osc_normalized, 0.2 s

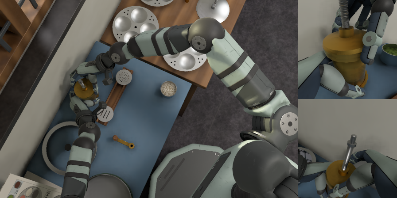R 610 -7 101, -17 54 -82, 96 29 0, 68, tips 12 -4 105, 20 77 105, 5 77 105, -9 34 55. L 608 -4 16, 12 -66 -74, -98 -19 1, 64, tips 13 0 105, 19 -76 106, 6 -77 105, -9 -36 46. Base. Camera 252 124 1272, 13 -19 -97, -80 -61 1

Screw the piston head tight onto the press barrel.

[-0.016, -0.003, -0.002, 0.006, -0.001, -0.618, -0.27, 0.003, 0.068, -0.002, 0.000, -0.039, 0.001, 0.000, -0.027, -0.006, 0.000, 0.000, 0.000, -0.002, -0.002, 0.002, 0.000, 0.000, 0.000, -0.20, 0.000, 0.000, 0.000, 0.000, 0.000, 0.000, 0.000, 0.000, 0.000, 0.000, 0.000, 0.000, 0.000, 0.000, 0.000]
